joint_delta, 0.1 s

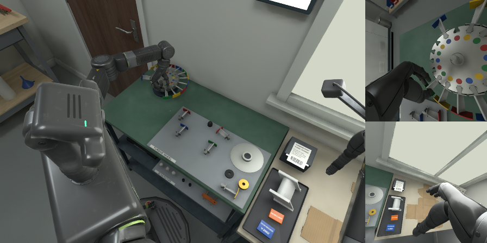R joints 120 45 -71 78 -98 102 -148, 502 -286 541, 0 0 -100, 100 0 0, 96, tips 15 -12 123, 21 106 124, 4 106 125, -13 107 122, -28 104 102. L joints 69 65 -70 68 87 -105 149, 428 503 111, 23 -39 -89, 84 -39 38, 16, tips 15 -31 124, 24 -62 125, 7 -62 125, -10 -40 65, -22 -40 58. Torso joints 341. Base. Camera 101 -289 943, 29 52 -80, 87 -50 -1

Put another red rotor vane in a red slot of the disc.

L513488490515467483409501t500500500i500500500m500500500r500500501l500500500 B500500500
